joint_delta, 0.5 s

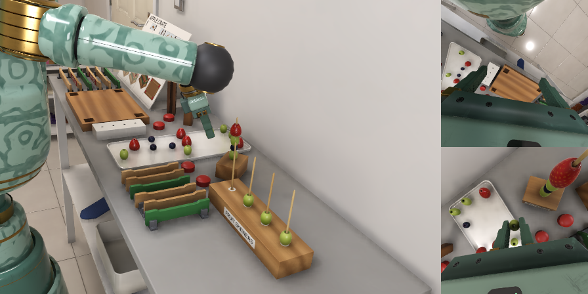R joints 83 47 -95 107 87 -102 -43, 504 -265 86, 29 -25 -92, -65 -76 0, 20. L joints 124 41 -92 143 146 -100 131, 256 138 282, 0 0 -100, 0 100 0, 110. Torso joints 365. Base. Camera -281 -969 548, 69 58 -43, 67 -74 8

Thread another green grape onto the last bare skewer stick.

R537744541686535524305497 L501499500500500500501500 B500500500
